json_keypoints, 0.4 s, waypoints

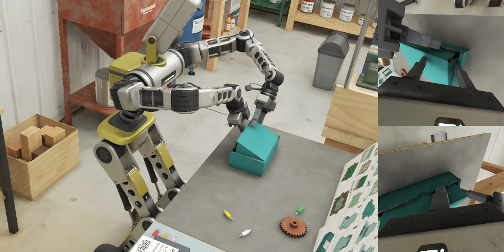R 428 67 87, 23 38 -90, -12 93 36, 0. L 468 104 102, -4 -58 -81, 6 81 -58, 69. Base. Camera 842 -1420 1020, -34 78 -53, 89 45 9
{"right": {"points": [401.0, 21.5, 194.9, 429.3, 57.4, 83.4, 426.9, 75.9, 90.6]}, "left": {"points": [472.6, 173.1, 199.4, 470.8, 139.9, 75.8, 465.0, 67.5, 127.5]}, "base": [0.0, 0.0, 0.000]}

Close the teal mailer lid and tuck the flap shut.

{"right": {"points": [391.1, 1.5, 203.7, 419.8, 37.6, 92.5, 417.4, 56.1, 99.7]}, "left": {"points": [473.3, 173.1, 188.4, 470.6, 142.2, 64.7, 464.5, 70.9, 112.7]}}
